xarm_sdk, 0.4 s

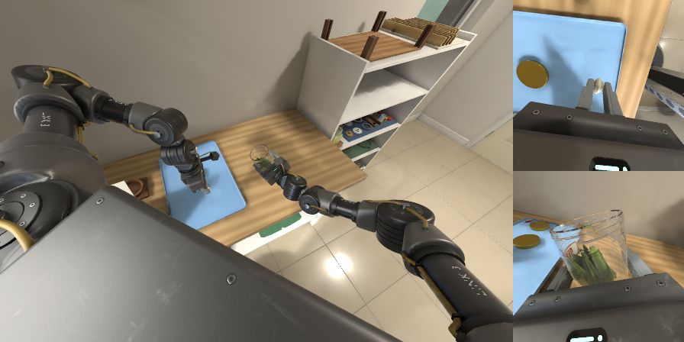R 573 219 142, 52 83 -22, 83 -42 37, 82. L 337 352 156, 8 -11 -99, -72 -69 2, 18. Base. Head 26 53. Camera 117 32 722, 54 26 -80, 43 -90 0
right.set_servo_cartesian([572.7, 218.8, 142.1, 120.7, -64.7, 119.8])
right.set_gripper_position(630)
left.set_servo_cartesian([336.7, 351.8, 155.7, 179.1, -7.7, -46.3])
left.set_gripper_position(140)
base.move(0.0, 0.0, 0.0)
head.move(25.7, 53.5)

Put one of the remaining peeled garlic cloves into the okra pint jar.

right.set_servo_cartesian([572.4, 218.9, 143.3, 120.6, -64.7, 119.8])
right.set_gripper_position(542)
left.set_servo_cartesian([428.8, 315.5, 232.8, 177.8, -17.1, -46.0])
left.set_gripper_position(113)
